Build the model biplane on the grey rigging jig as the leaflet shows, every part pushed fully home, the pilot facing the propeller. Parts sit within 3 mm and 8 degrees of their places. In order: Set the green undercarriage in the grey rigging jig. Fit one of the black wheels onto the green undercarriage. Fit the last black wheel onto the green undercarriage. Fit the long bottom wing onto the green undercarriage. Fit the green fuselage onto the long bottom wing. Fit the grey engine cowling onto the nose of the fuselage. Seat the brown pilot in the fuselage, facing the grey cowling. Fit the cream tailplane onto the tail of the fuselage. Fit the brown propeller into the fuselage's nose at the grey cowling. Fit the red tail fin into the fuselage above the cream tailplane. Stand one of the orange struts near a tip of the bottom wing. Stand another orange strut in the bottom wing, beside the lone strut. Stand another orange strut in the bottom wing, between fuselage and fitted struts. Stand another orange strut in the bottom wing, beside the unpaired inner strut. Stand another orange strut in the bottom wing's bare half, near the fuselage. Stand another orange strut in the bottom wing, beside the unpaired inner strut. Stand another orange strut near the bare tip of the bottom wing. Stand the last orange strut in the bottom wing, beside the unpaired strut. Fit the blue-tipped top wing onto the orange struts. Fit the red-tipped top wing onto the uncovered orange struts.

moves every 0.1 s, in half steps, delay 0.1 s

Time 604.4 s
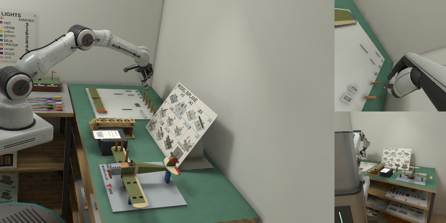C522 R493673759537590522469490595005t522548677i522585678m509562605r486557594l470555585e415587643

hold
hold
hold
hold
hold
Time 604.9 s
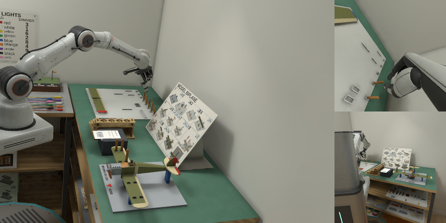C522 R493674759537590522470489595005t522548677i522585678m509562605r486557594l470555585e415587643

R501498496
hold
hold
hold
R496510499499498501500
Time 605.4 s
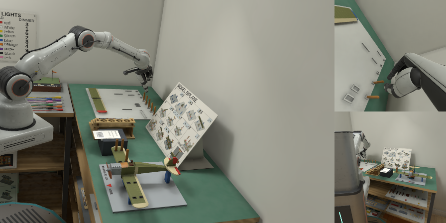C522 R493674759537590522470489595005t522548677i522585678m509562605r486557594l470555585e416587643

R496522499
R499530499499498501500
R499530499
R500524497
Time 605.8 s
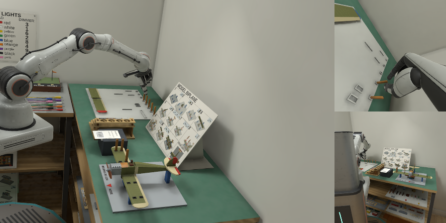C522 R493681759536591521468490594005t522548677i522585678m509562605r486557594l470555585e417591644

R499516499
R500506497
hold
hold
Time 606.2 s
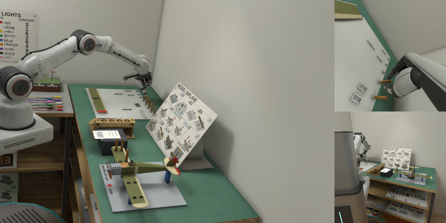C522 R493683759536591522468490594005t522548677i522585678m509562605r486557594l470555585e417591644

hold
R499498499t499505500i500496500
hold
Rt500505500i501496500
Rt500504500i500496500
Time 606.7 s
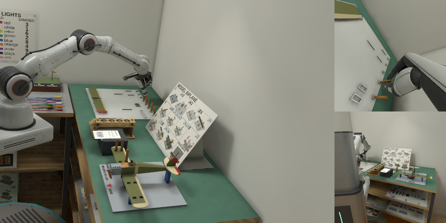C522 R493683759536591522468490594000t521552677i523581678m509562605r486557594l470555585e417591644

Rt500504500i500496500
Rt500504500i500495500
Rt500501500i500499500
Rt501507497i501493497m500500498r500500498l501501499
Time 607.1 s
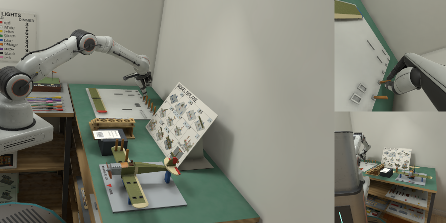C522 R493683759536591522468490594000t521555677i523578679m509562605r486557594l470555585e417591644

Rt502513495i503487495m500499495r500500496l501501496
Rt502517494i503483494r500500496
Rm500500495r500500496l501501496
Ri502484494m500500495r500500496l501501497
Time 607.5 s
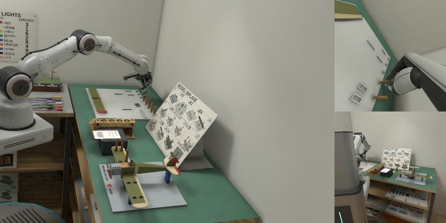C522 R493683759536591522468490594000t521556676i523577678m509561600r486557589l470556580e417591644

Rm500500496r500500496l501501497
Rm500500496r500501496l500501497
Rm500500496r500501496l500500497
R499490499m500500496r499501496l500501497
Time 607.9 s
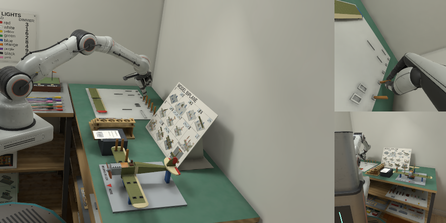C522 R493683759536591522468490594000t521556676i523577678m509561594r486558584l470558576e417591644

R499478499m500501496r499501496l500501497
R500456497
R500432497m500502498r500502498l500501498
R500408497
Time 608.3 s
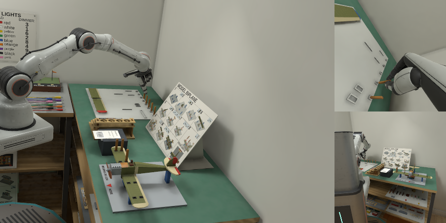C522 R493674759536591522468490594000t521556676i523577678m509563590r486559580l469559573e416588643

R499390496
R499386484497504503500m500500499r499502499
R499388467494510508500
R499410445490518516500
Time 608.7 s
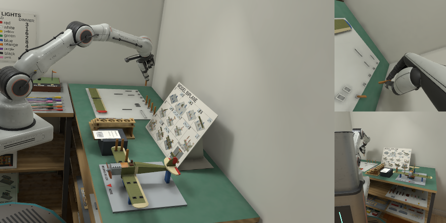C522 R493650756535592519472491595000t521556676i523577678m509564589r485561579l469560572e413580639

R497448424486526520500
R496478411483530523500
R497492407483530523500
R499498405483530523500
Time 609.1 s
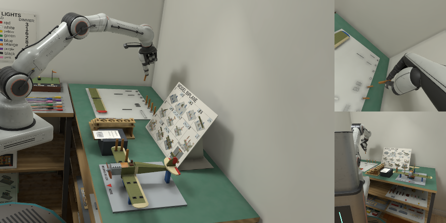C522 R492643737523597504493498600000t521556676i523577678m509564589r485561579l469560572e409570631

R497500407483530523500
R499500405482532524500
R499500408483532523500
R499500405482532521500
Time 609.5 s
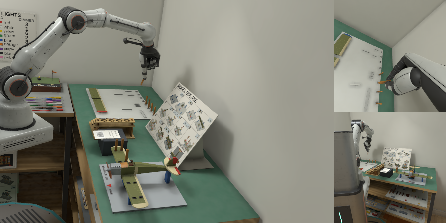C522 R491644717505599490516509598000t521556676i523577678m509564589r485561579l469560572e408565624

R496500408482532518500
R497502409482534516500
R497502409482536516500
R499500411482536516500
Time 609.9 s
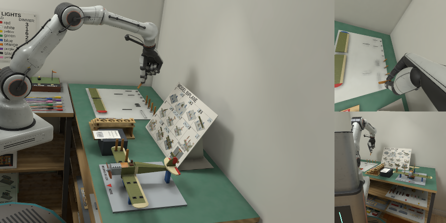C522 R490644696489597479538524589000t521556676i523577678m509564589r485561579l469560572e406560618

R497500412480534514500
R497502412482534513500
R497502412483536511500
R497502412482536510500
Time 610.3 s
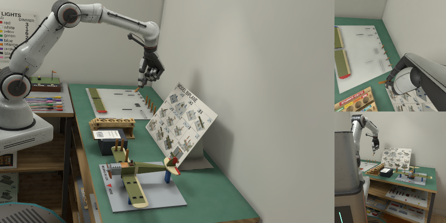C522 R489643677473593473557538573000t521556676i523577678m509564589r485561579l469560572e404557613

R496502414480536508500
R496502414480536508500
R496502411482536507500
R497500412482536504500
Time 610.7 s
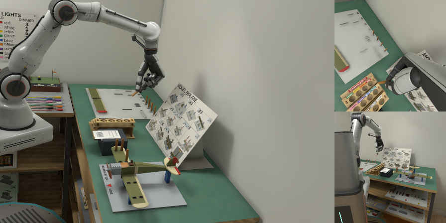C522 R488644659460587472572549549000t521556676i523577678m509564589r485561579l469560572e402554608

R496500414480536503500
R496502414480536503500
R496502414482534501500
R493502414482534501500
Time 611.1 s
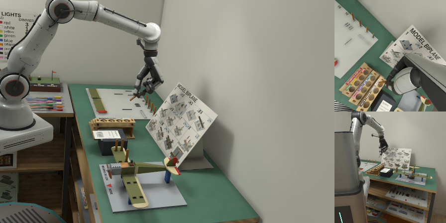C522 R487644640451583474581555521000t521556676i523577678m509564589r485561579l469560572e400552604

R493500417482536499500
R494500415480536497500
R494500415479534496500
R493500417480534494500
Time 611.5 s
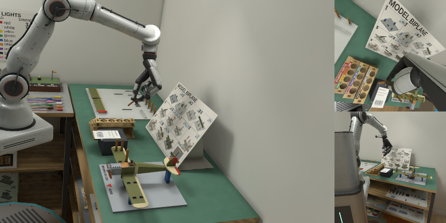C522 R486643622446581478584553490000t521556676i523577678m509564589r485561579l469560572e397550600

R493502417480534494500
R494500415480534494500
R493500417479534493500
R492500418479534490500
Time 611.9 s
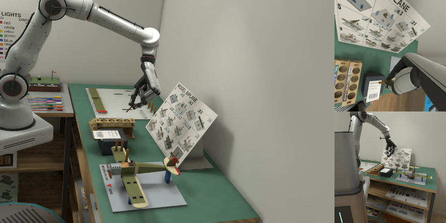C522 R485643604445581482580546462000t521556676i523577678m509564589r485561579l469560572e395549596

R490500417479534490500
R492498418480532489500
R492500415479532487500
R492500418477530486500
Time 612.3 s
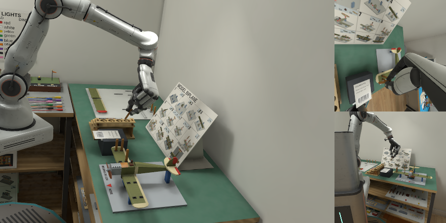C522 R483643586448584485570532436000t521556676i523577678m509564589r485561579l469560572e393548593

R490500419477530486500
R490500419479530484500
R492500421477530483500
R492502421476530484500
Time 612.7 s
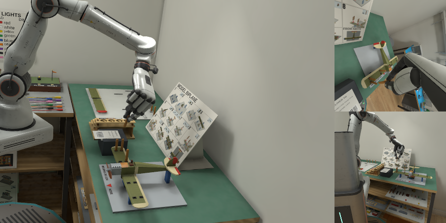C522 R482643568455588483555513418000t521556676i523577678m509564589r485561579l469560572e392547591

R492504424477528486500t503516494
R490518428480526486500
R492538438482524487500
R494552455486518491500
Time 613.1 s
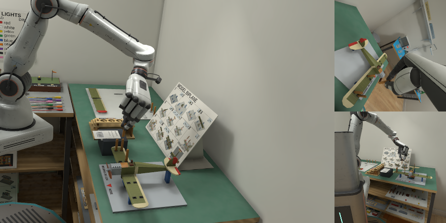C522 R481647553462590480537495407000t521556676i523577678m509564589r485561579l469560572e394548589

R497562472490510496500
R497560486494504497500
R497554494496502499500
R496546499
